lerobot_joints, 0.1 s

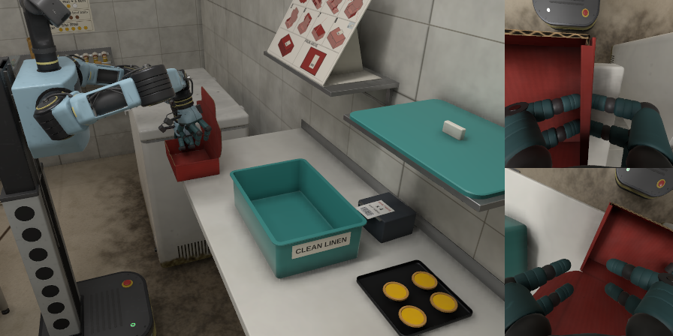R joints 112 25 -112 105 92 -81 -36, 467 -92 978, 20 -18 -96, -37 90 -25, 41, tips 19 -29 113, 19 29 113, -19 29 113, -19 -28 113. L joints 68 34 -83 99 -110 91 157, 453 119 854, 0 7 -100, -3 100 7, 2, tips 19 4 105, 19 -14 105, -19 -15 105, -19 2 104. Torso joints 697. Base. Camera 209 -1389 1602, 29 83 -48, 94 -34 -1
{"right_j1.pos": 111.8, "right_j2.pos": 24.8, "right_j3.pos": -112.3, "right_j4.pos": 105.4, "right_j5.pos": 92.2, "right_j6.pos": -80.6, "right_j7.pos": -35.6, "right_grip.pos": 37, "right_thumb_x.pos": 18.6, "right_thumb_y.pos": -28.8, "right_thumb_z.pos": 113.1, "right_index_x.pos": 18.6, "right_index_y.pos": 28.7, "right_index_z.pos": 113.0, "right_middle_x.pos": -18.6, "right_middle_y.pos": 29.0, "right_middle_z.pos": 113.1, "right_ring_x.pos": -18.6, "right_ring_y.pos": -28.3, "right_ring_z.pos": 112.6, "left_j1.pos": 68.4, "left_j2.pos": 34.1, "left_j3.pos": -83.4, "left_j4.pos": 99.3, "left_j5.pos": -110.2, "left_j6.pos": 90.7, "left_j7.pos": 156.6, "left_grip.pos": 2, "left_thumb_x.pos": 18.5, "left_thumb_y.pos": 4.1, "left_thumb_z.pos": 105.0, "left_index_x.pos": 18.6, "left_index_y.pos": -14.4, "left_index_z.pos": 104.8, "left_middle_x.pos": -18.6, "left_middle_y.pos": -15.1, "left_middle_z.pos": 104.8, "left_ring_x.pos": -18.6, "left_ring_y.pos": 2.3, "left_ring_z.pos": 103.7, "t1.pos": 696.8, "forward.pos": 0.0, "left.pos": 0.0, "turn_left.pos": 0.0}

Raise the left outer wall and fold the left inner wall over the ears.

{"right_j1.pos": 116.4, "right_j2.pos": 22.8, "right_j3.pos": -111.9, "right_j4.pos": 107.1, "right_j5.pos": 86.5, "right_j6.pos": -81.4, "right_j7.pos": -48.4, "right_grip.pos": 37, "right_thumb_x.pos": 18.6, "right_thumb_y.pos": -28.7, "right_thumb_z.pos": 113.2, "right_index_x.pos": 18.6, "right_index_y.pos": 28.8, "right_index_z.pos": 113.4, "right_middle_x.pos": -18.6, "right_middle_y.pos": 29.3, "right_middle_z.pos": 113.0, "right_ring_x.pos": -18.6, "right_ring_y.pos": -28.1, "right_ring_z.pos": 112.1, "left_j1.pos": 69.6, "left_j2.pos": 29.3, "left_j3.pos": -83.2, "left_j4.pos": 90.4, "left_j5.pos": -109.7, "left_j6.pos": 90.1, "left_j7.pos": 151.7, "left_grip.pos": 0, "left_thumb_x.pos": 18.5, "left_thumb_y.pos": 2.1, "left_thumb_z.pos": 102.7, "left_index_x.pos": 18.6, "left_index_y.pos": -10.6, "left_index_z.pos": 102.6, "left_middle_x.pos": -18.6, "left_middle_y.pos": -9.6, "left_middle_z.pos": 102.1, "left_ring_x.pos": -18.6, "left_ring_y.pos": -3.7, "left_ring_z.pos": 99.8, "t1.pos": 697.2, "forward.pos": 0.0, "left.pos": 0.0, "turn_left.pos": 0.0}
